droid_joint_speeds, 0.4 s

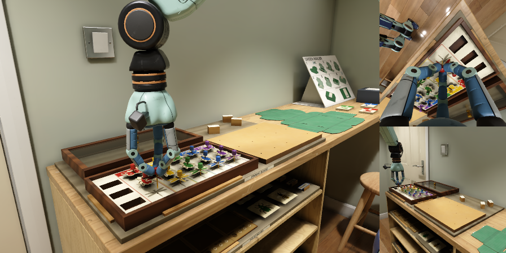R joints -41 23 101 -8 49 31, 358 317 86, 0 -1 -100, 97 25 0, 5, tips 0 -12 145, 8 5 146, -9 5 146. Torso joints 247. Base. Camera -35 561 291, 74 -62 -27, -65 -76 -3

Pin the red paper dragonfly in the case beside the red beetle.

[0.00, 0.05, -0.02, -0.01, 0.00, 0.16, 1.00, 0.000, 0.000, 0.000, 0.000, 0.000, 0.000, 0.000, 0.000, 0.000, 0.000, 0.000, 0.000, 0.000]
